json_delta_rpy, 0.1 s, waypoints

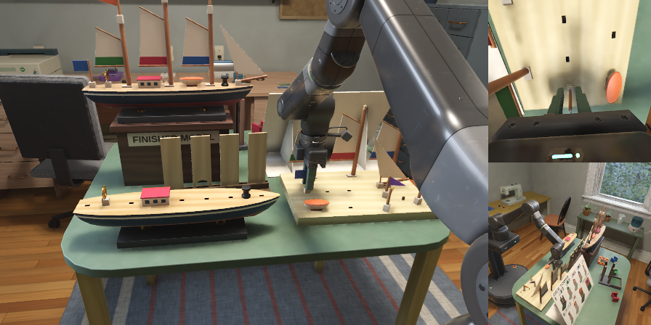R 680 -42 56, 0 0 -100, -100 9 0, 22. Base. Camera -97 303 524, 88 -18 -44, -19 -98 2

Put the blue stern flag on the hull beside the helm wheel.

{"arm": {"position": {"x": -0.1, "y": 0.1, "z": 0.1}, "grip": 0.00}, "base": {"forward": 0.0, "left": -0.7, "turn_left": 0.0}}
